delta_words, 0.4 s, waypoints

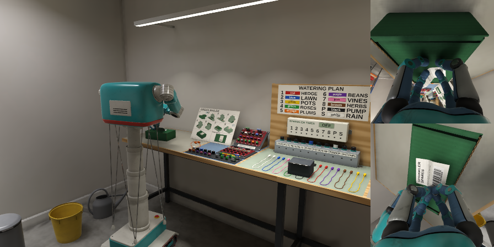R -257 472 2330, 22 91 36, -81 37 -45, 0, tips 0 -7 120, 6 0 120, 0 7 120, -6 0 119. L -284 515 2397, 38 90 -21, -20 30 93, 21, tips 0 17 122, 18 0 123, 0 -17 123, -18 0 123. Base. Camera 1454, 0 20 98, 100 2 0

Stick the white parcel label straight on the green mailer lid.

R right 6 up 9 away 17 tipnear 10 tipleft 3t500511493i479500484m500476480r522500482 L left 1 down 4 away 1 tipaway 0 open 7t500506502i500500500m500500500r500500499 B500500500
